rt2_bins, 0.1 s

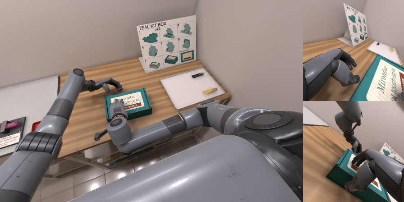R 452 29 926, 29 -2 -96, 95 -7 29, 66, tips 16 7 123, 27 87 124, 6 90 124, -16 87 121. L 615 -5 904, -50 -58 -65, -76 65 0, 28, tips 17 -25 124, 26 -69 125, 6 -69 125, -15 -70 121. Base. Camera 115 -26 1497, 51 -20 -84, -36 -93 0

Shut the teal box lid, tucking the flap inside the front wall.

0 128 127 126 128 128 128 85 128 128 128 128 128 128 128 127 128 128 128 128 128 128 128 128 128 128 179 128 128 128 128 128 128 128 128 128 128 128 128 128 128 128
